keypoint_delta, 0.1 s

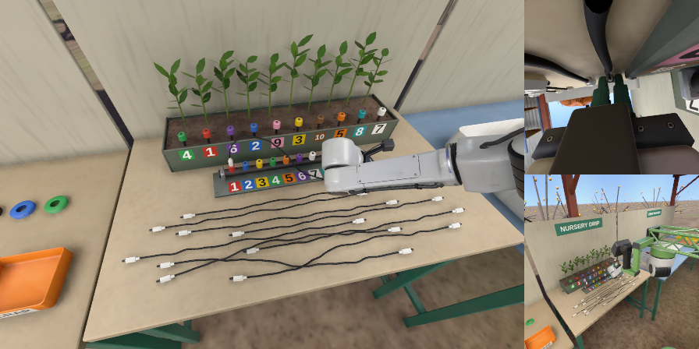R 366 518 440, 79 57 21, -26 0 97, 11. Base. Head -12 50. Camera 536, 0 77 64, 100 0 0

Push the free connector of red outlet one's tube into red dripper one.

R499495500497500511503500490 B500500500
